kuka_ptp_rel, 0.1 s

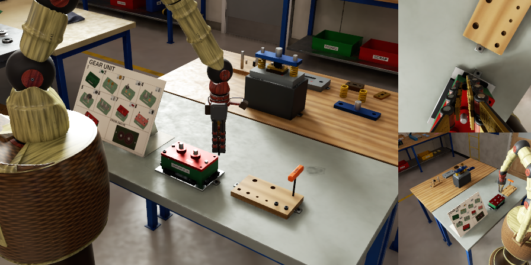R joints 29 26 38 86 -1 29 -152, 523 -272 129, 0 -1 -100, -83 -56 1, 8. Torso joints 415. Base. Camera -575 -1124 981, 66 56 -50, 65 -76 0

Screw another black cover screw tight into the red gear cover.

PTP_REL {A1 -0.49, A2 0.00, A3 0.29, A4 0.16, A5 -0.15, A6 -0.63, A7 -2.00}
GRIP(0.0)
